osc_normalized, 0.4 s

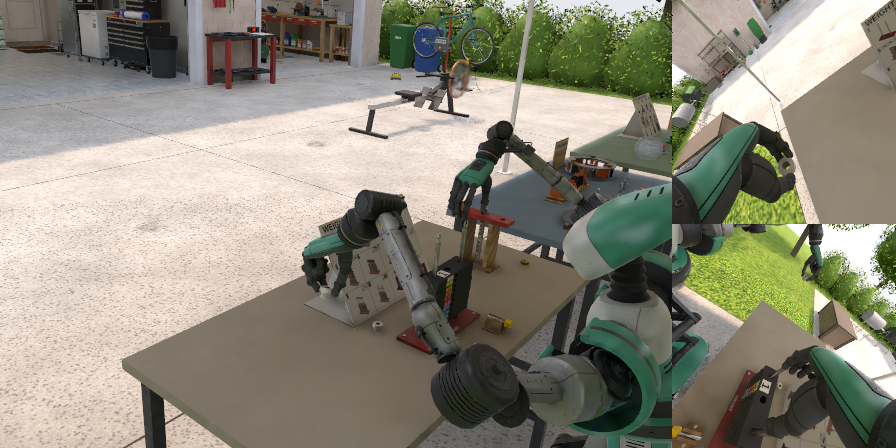R 509 -260 360, -2 1 -100, 17 99 0, 76, tips 15 1 125, 21 92 126, 4 92 125, -13 93 122, -28 94 108. L 537 343 363, 0 0 -100, -100 0 0, 20, tips 14 -30 124, 24 -64 125, 6 -66 125, -10 -43 56, -22 -42 51. Base. Camera -67 1199 907, 53 -76 -37, -81 -59 5

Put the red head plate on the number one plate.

[0.000, 0.000, 0.000, 0.000, 0.000, 0.000, -0.60, 0.000, 0.000, 0.000, 0.000, 0.000, 0.000, 0.000, 0.000, 0.000, 0.000, 0.000, 0.000, 0.000, 0.000, 0.000, 0.000, 0.000, 0.000, 0.000, 0.000, 0.000, 0.89, 0.008, 0.004, 0.004, 0.000, 0.000, 0.000, 0.000, 0.000, 0.000, 0.000, 0.000, 0.000, 0.000, 0.000, 0.000, 0.052, -0.582, 0.055]
